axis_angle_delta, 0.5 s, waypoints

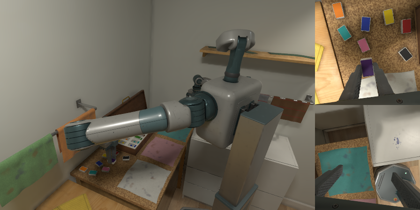R 484 -358 215, 0 0 -100, -99 -14 0, 128. L 480 412 111, -1 0 -100, 40 -92 0, 29. Base. Camera -319 782 910, 66 -60 -44, -65 -75 4

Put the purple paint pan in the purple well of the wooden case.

right position: -0.1 -0.1 0.0; rotation: 0.31 -0.95 -0.09 0.1
left position: 12.3 -17.3 0.0; rotation: 0.04 -0.22 0.97 1.1; gripper: 2.7
base: 0.0 0.0 0.0
